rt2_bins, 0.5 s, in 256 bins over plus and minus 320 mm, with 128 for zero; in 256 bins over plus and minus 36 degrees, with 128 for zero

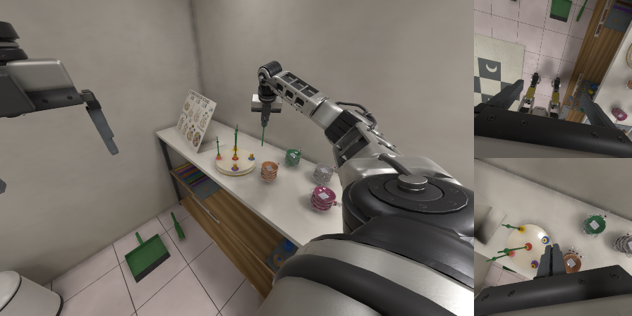R 473 -598 241, 21 -30 -93, -81 -59 1, 2. L 404 -14 373, 0 0 -100, 0 -100 0, 110. Base. Head -45 35. Camera 103 -62 504, 58 -58 -57, -71 -71 0

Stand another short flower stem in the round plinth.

0 137 132 112 127 128 142 254 128 128 128 128 128 128 0 128 128 128 128 128
